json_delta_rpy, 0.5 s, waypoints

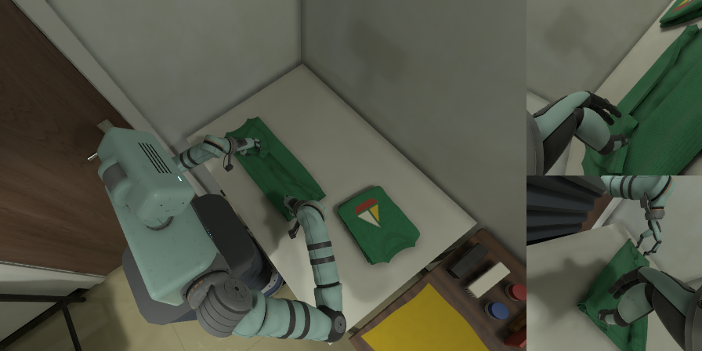R 356 -52 836, 1 0 -100, -4 100 0, 30, tips 13 18 105, 18 61 105, 4 61 105. L 369 226 850, 19 -1 -98, -98 4 -19, 29, tips 10 -19 103, 20 -61 107, 1 -59 104. Base. Camera 207 -332 1859, 12 40 -91, 84 -53 -12

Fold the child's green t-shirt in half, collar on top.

{"right": {"position": {"x": 0.1, "y": -0.2, "z": 0.0}, "thumb": {"thumb_x": 0.3, "thumb_y": -0.1, "thumb_z": 0.0}, "index": {"index_x": 0.0, "index_y": 0.1, "index_z": 0.0}, "middle": {"middle_x": 0.0, "middle_y": 0.1, "middle_z": 0.0}}, "left": {"position": {"x": 15.8, "y": -17.3, "z": 2.3}, "rotation": {"roll": -0.1, "pitch": 1.2, "yaw": -1.0}, "grip": 0.39, "thumb": {"thumb_x": 1.6, "thumb_y": 1.6, "thumb_z": 1.6}, "index": {"index_x": -1.2, "index_y": -0.2, "index_z": -1.0}, "middle": {"middle_x": 1.5, "middle_y": -2.3, "middle_z": 0.4}}, "base": {"forward": 0.1, "left": 0.0, "turn_left": 0.0}}
